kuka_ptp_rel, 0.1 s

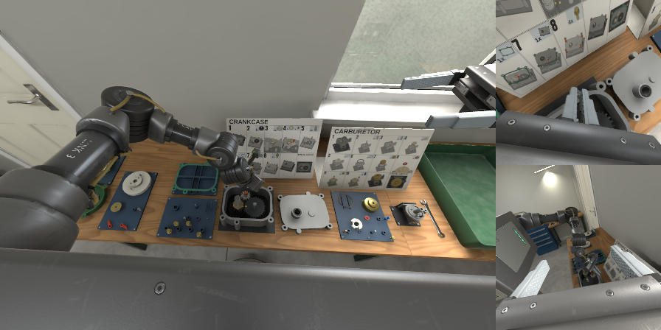R joints 37 71 -1 120 -57 48 -96, 411 -292 548, 10 97 -24, 99 -13 -8, 110. L joints 79 10 -116 105 -42 -39 -52, 476 -15 117, 36 -34 -87, -70 -72 -1, 7. Torso joints 875. Base. Head 3 56. Camera 121 2 751, 56 3 -83, 5 -100 0

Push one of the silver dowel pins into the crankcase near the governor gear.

R: PTP_REL {A1 -0.29, A2 0.11, A3 0.19, A4 -0.08, A5 0.05, A6 0.15, A7 -0.14}
L: PTP_REL {A1 -0.17, A2 -0.13, A3 -0.06, A4 -0.23, A5 0.11, A6 -0.04, A7 -0.14}
L: GRIP(0.3)
